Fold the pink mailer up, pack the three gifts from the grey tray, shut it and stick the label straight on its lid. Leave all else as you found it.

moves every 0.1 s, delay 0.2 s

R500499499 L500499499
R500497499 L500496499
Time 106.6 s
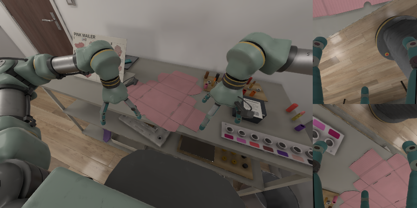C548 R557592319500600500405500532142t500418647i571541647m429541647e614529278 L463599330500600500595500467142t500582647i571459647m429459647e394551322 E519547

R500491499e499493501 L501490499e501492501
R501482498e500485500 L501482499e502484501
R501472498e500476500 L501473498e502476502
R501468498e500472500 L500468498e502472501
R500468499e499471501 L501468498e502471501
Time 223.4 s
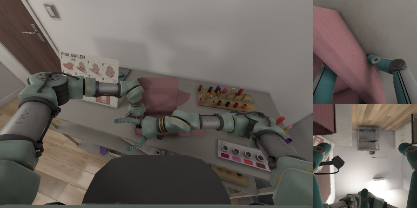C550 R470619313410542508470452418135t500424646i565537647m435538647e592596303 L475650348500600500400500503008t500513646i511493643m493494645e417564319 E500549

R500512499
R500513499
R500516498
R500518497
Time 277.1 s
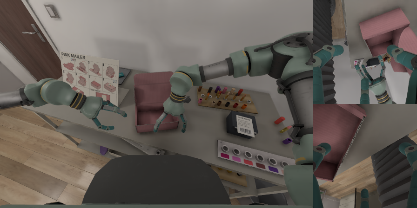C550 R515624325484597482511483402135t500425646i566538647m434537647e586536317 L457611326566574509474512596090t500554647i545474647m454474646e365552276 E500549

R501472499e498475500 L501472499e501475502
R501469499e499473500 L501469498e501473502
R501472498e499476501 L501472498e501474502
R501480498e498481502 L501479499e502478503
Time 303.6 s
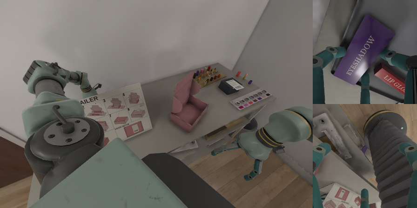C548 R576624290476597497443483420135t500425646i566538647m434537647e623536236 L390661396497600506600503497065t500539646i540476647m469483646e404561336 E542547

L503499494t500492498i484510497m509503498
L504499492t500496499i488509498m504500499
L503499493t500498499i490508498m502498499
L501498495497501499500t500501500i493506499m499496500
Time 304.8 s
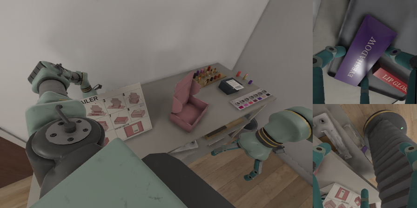C548 R576624290476597497443483420135t500425646i566538647m434537647e623536236 L390662395499600501600501495082t500549647i542476646m457475647e405562338 E542547

hold
Lt500496500i496502500m504503500
Lt500495500
Lt500495500i496502500m504503500
Lt500495500i499500500m504503500
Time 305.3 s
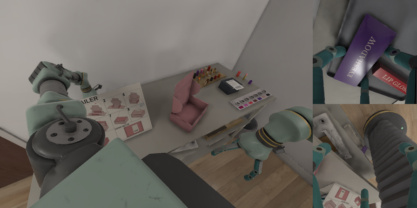C548 R576624290476597497443483420135t500425646i566538647m434537647e623536236 L390662395499600501600501495078t500547647i540477646m459476647e406563338 E542547

Lt500500499m504502500
Lt500501500m504502500
Li500501500m505502500
Lt500493499i493505499m507504499
Lt500486498i485509497m515508497
Lt500482496i478512494m520511494
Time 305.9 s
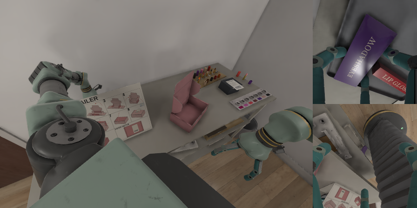C548 R576624290476597497443483420135t500425646i566538647m434537647e623536236 L390662395499600501600501495074t500545647i540477647m462479647e406563338 E542547

Lm518509495
Lt500484496i476516493m517506495
Lt500488497i481515495m513501497
Lt500491498i484513496m510499498
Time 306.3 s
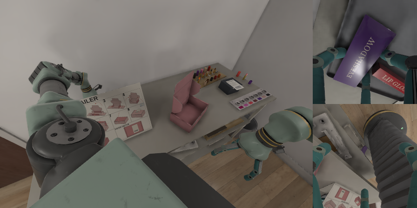C548 R576624290476597497443483420135t500425646i566538647m434537647e623536236 L390663395499600502600501495062t500538646i538476646m469486645e406563338 E542547

Lt500494499i488511497m507497499
Lt500496499i490510498m505495500
Li489507499m503500500
Li489506499m503500500
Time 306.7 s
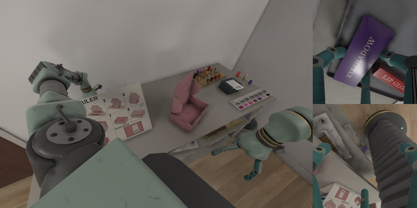C548 R576624290476597497443483420135t500425646i566538647m434537647e623536236 L390663395499600502600501495062t500537646i539477646m469484645e406563338 E542547

Lt500495499i488507498m504501499
Li487508498m505501499
hold
Li488508498
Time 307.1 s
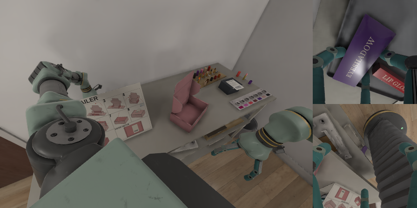C548 R576624290476597497443483420135t500425646i566538647m434537647e623536236 L390662395499600502600501495063t500538646i540476647m469484646e406563338 E542547

L500497498
L500494498
L501489498i489508498m504500499
L502479499
L503472500
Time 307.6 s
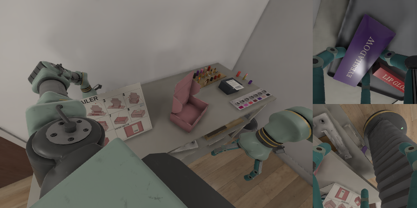C548 R576624290476597497443483420135t500425646i566538647m434537647e623536236 L390662395499600501600501495063t500538646i539476647m469485646e406563338 E542547

L503475499
hold
L501494498
hold
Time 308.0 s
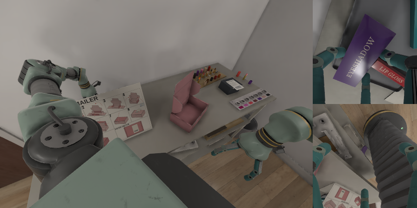C548 R576624290476597497443483420135t500425646i566538647m434537647e623536236 L391655395499600502600501495063t500538646i539476647m469485646e402559335 E542547

hold
hold
hold
L517485505
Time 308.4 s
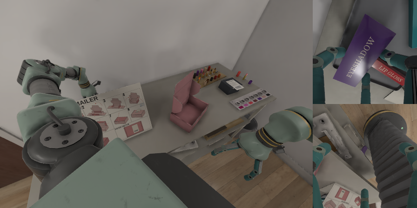C548 R576624290476597497443483420135t500425646i566538647m434537647e623536236 L391654395499600501600501495063t500538646i539476647m469485646e401558334 E542547

L534471512501499500500
L549460518501498500500
L551457518501497501500
L551457516501497501500
L552457514501497500500
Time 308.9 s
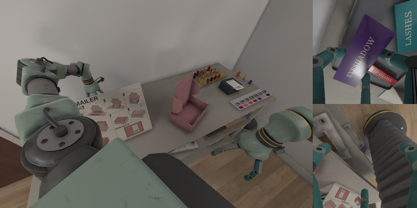C548 R576624290476597497443483420135t500425646i566538647m434537647e623536236 L400648399500600502600501496063t500538646i539476647m469485646e401557334 E542547

L551456510501497500500
L551456507501497500500
L551455504501497500500i488508498m505499499
L552455502500496500500
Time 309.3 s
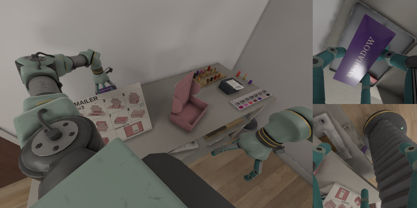C548 R576624290476597497443483420135t500425646i566538647m434537647e623536236 L417633404499600503600501499063t500538646i539476647m469485646e402555336 E542547

L552455501500496500500
L552455500500496500500
L552455500500497499500
L552455500500497499500
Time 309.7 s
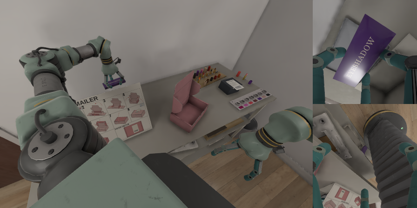C548 R576624290476597497443483420135t500425646i566538647m434537647e623536236 L435619406498600504600501504063t500538646i539476647m469484646e407553339 E542547

L552455500500497500500e532483520
L553457498500496500500e534479519
L555460495500496500500e535479518
L557464492500496500500
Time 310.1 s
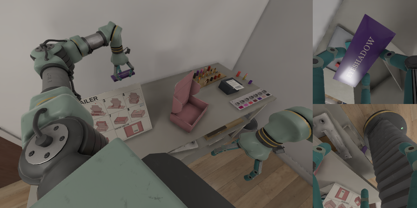C548 R576624290476597497443483420135t500425646i566538647m434537647e623536236 L452604406499600504600501508063t500538646i539476647m469484646e414549345 E542547

L559469489500496500500
L561473486500495500500
L562480482500495500500
L563483480500495499500
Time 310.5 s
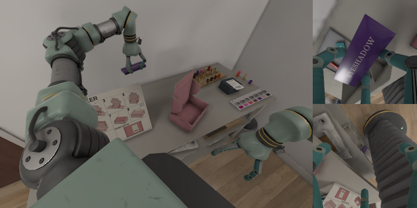C548 R576623290476597497443483420135t500425646i566538647m434537647e623536236 L472591405499600503599501512063t500538646i539476647m469484646e426542350 E542547

L563486478500495499500
L562487477500495499500
L562488476500495500500
L562489475500495500500
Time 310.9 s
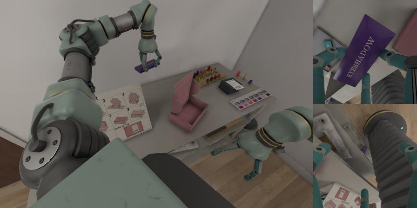C548 R576624290476597497443483420135t500425646i566538647m434537647e622536236 L493586399499600503598501518063t500538646i539476647m469484646e438538354 E542547

L563490474501496500500
L562492473501496500500
L562494472501497501500
L561495471501497502500i489509498m506499499
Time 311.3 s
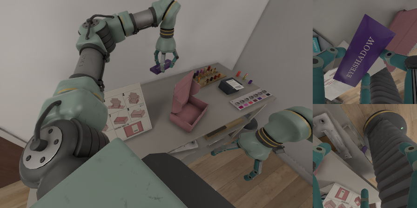C548 R575624290476597497443483420135t500425646i566538647m434537647e622536236 L514582391498600503597501524063t500538646i539476647m469484646e453536357 E542547

L561496470501498502500
L560497469502497502500
L560499468502497502500
L559502469502497502500i488508498m505500499e563504486
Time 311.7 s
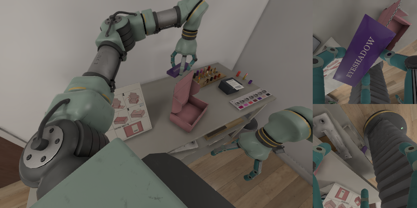C548 R575624290476597497443483420135t500425646i566538647m434537647e622535236 L535581382496600504596503528063t500538646i540476647m469484646e471533356 E542547

L553515472
L543531477501498501500
L526548486
L512558493
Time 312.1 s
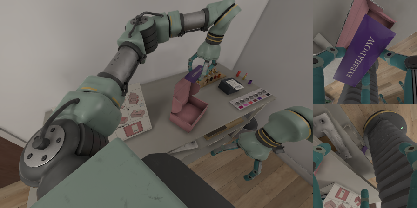C548 R575624290476597497443483420135t500425646i566538647m434537647e622535237 L555582372493600506595504531063t500538646i539476647m469484646e491534353 E542547

L501564499
L497566500
L496565501
L497565501
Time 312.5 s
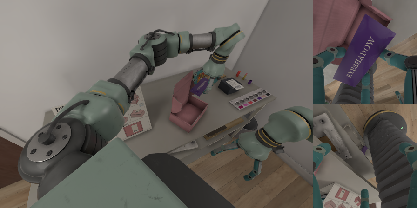C548 R575624290476597497443483420135t500425646i566538647m434537647e622536237 L562601369493600506595505532063t500538646i539476647m469484646e497546352 E542547

L496565501
L495565502e503547493
L495565502e504545491
L495561502e506542489
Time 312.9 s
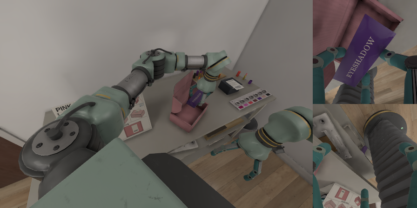C548 R575624290476597497443483420135t500425646i566538647m434537647e622536236 L562624369493600506595505532063t500538646i539476647m469484646e496560352 E542547

L496543501
hold
hold
L499498498
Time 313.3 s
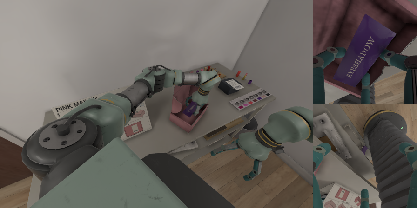C548 R575624289476597497443483420135t500425646i566538647m434537647e622536236 L560646370493600506595505532063t500538646i539476647m469484646e497575349 E542547

hold
hold
hold
L498498500
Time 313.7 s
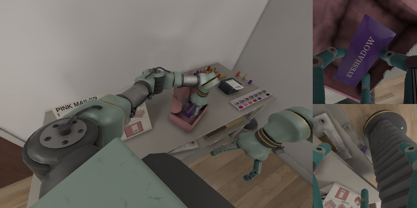C548 R575624290476597497443483420135t500425646i566538647m434537647e622536237 L560647371493600506595505532063t500538646i539476647m469484646e496576349 E542547

hold
L498498500
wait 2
L497521499
L495540500
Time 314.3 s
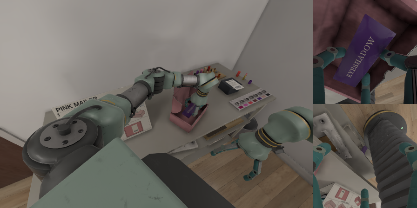C548 R575624290476597497443483420135t500425646i566538647m434537647e622536237 L560647371493600506595505532063t500538646i539476647m469484646e496576349 E542547

L495546499
L497531499
L499515499500500499500
L499507499
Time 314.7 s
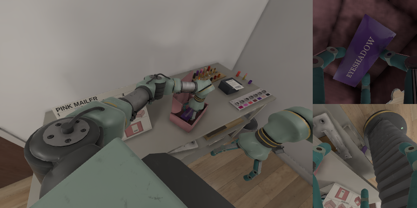C548 R575624290476597497443483420135t500425646i566538647m434537647e622536236 L559659371493600506595505532063t500538646i539476647m469484646e497582347 E542547

hold
hold
hold
Lt500496500i492507499m504499500
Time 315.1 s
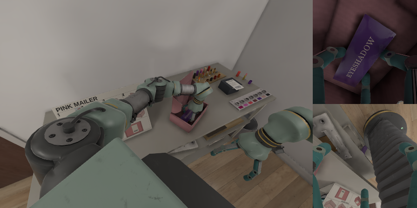C548 R575624290476597497443483420135t500425646i566538647m434537647e622536237 L559663371494600506595504532063t500538646i539476647m469484645e497584346 E542547

Lt500499500i497502500m501500500
Lt500501500i501500500m499500500
Lt500503500i502499500m498499500
Lt500504500i502499500m497498500
Lt500505500i503498500m496497500
Lt500512500i507496499m487491500
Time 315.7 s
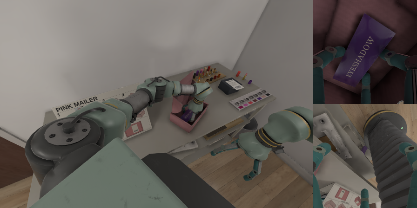C548 R575624290476597497443483420135t500425646i566538647m434537647e622536237 L559663371494600506595504532065t500538646i541475647m468485646e497584346 E542547

Lt500513501i505498500m486489501
Lt500512501i502500500m486489501
Lt500503500i497502500m490491500
L499500498t500498500i496503500m492493500
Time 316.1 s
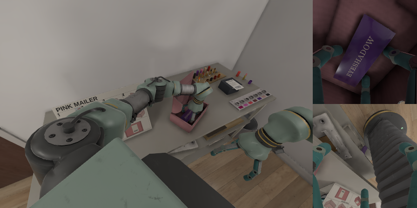C548 R575624290476597497443483420135t500425646i566538647m434537647e622536237 L559663371494600506595504532084t500549646i547472647m460479646e497584346 E542547

Li497502500
Lm497497501
Lt500498500i497502500m500500501
L499496498t500491499i489507499m512508500
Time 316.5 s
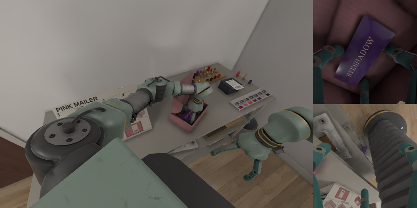C548 R575624290476597497443483420135t500425646i566538647m434537647e622536237 L559662371494600506595504532090t500552647i544474647m452471646e498584346 E542547

L500478498t500485498i481511497m522514498
L500455498t500502500i503498500m504504500
L501436498i507496500m497498500
L501429497t500508501i508495500m494495501
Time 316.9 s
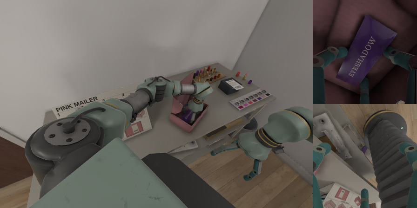C548 R575624290476597497443483420135t500425646i566538647m434537647e622536237 L559661371493600505595505532074t500544646i538478646m459476646e497584346 E542547

L503430495t500503500i504498500m497497500
L504430494t500499500i499500500m501500500
L505431494i498501500m501501500e506461504
L504431495499498500500m501501500e506461502
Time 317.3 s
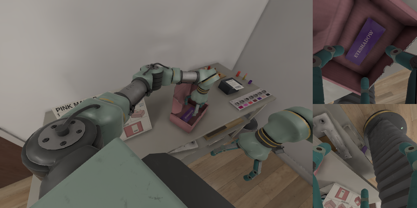C548 R575624290476597497443483420135t500425646i566538647m434537647e622536237 L559639371494600506595504532086t500551647i545474647m456475647e494570352 E542547

L503431496499493499500e505462501
L501430497499488498500e504463500
L500431498500485497500e502463498
L498431499499483497500e501462497
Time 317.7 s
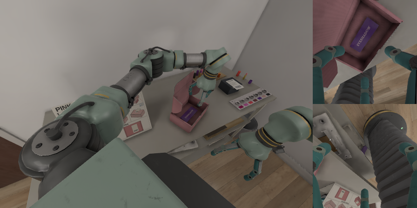C548 R575623290476597497443483420135t500425646i566538647m434537647e622535236 L561616369494600505594504534083t500549647i543475647m457475647e494556353 E542547

L491435503499481496500e496466499
L480440507499479496500e487469502
L464457515500477497500
L450477522500476498500
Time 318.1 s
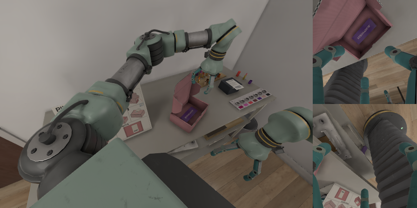C548 R575624289476597497443483420135t500425646i566538647m434537647e622536237 L561593369497600504586501552083t500549647i543475647m457475647e493543353 E542547

L441492527500475499500
L438498529500476499500
L438501529500476500500
L438501528500476500500
